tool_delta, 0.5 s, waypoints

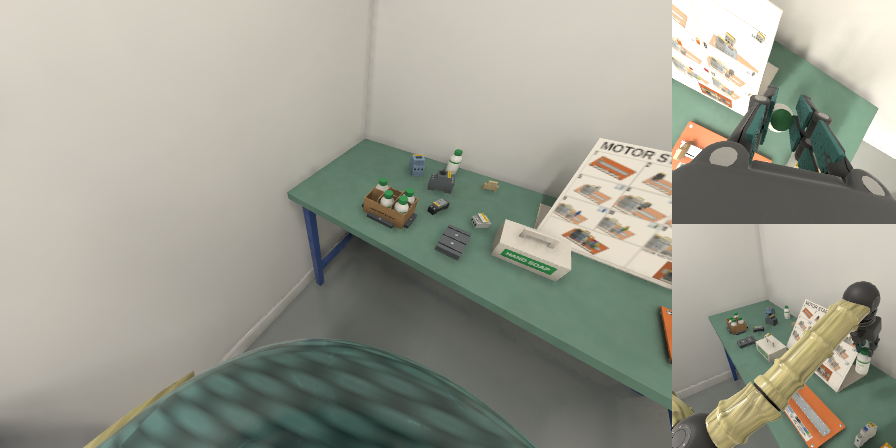R 1018 309 218, 19 89 41, 91 -1 -41, 27. Base. Camera 560, -2 72 69, 100 3 0

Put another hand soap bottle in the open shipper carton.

R383357442500499503495 B500500500
